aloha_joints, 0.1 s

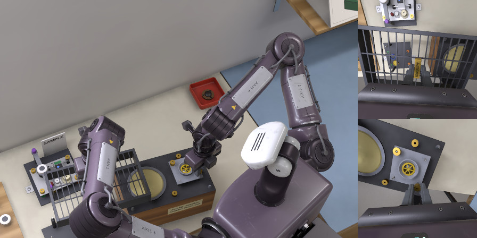R joints 123 26 -107 131 -69 21 17, 325 -62 194, 0 0 -100, -5 -100 0, 15. L joints 138 35 -134 105 -69 33 -54, 485 216 245, 0 0 -100, -41 -91 0, 14. Torso joints 818. Base. Camera -234 713 1802, 38 -44 -82, -69 -72 7
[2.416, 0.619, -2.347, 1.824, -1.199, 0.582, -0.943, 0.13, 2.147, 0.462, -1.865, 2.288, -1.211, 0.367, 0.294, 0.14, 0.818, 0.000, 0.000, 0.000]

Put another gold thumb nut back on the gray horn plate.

[2.419, 0.619, -2.347, 1.824, -1.201, 0.584, -0.944, 0.00, 2.142, 0.461, -1.869, 2.290, -1.208, 0.358, 0.296, 0.00, 0.818, 0.000, 0.000, 0.000]
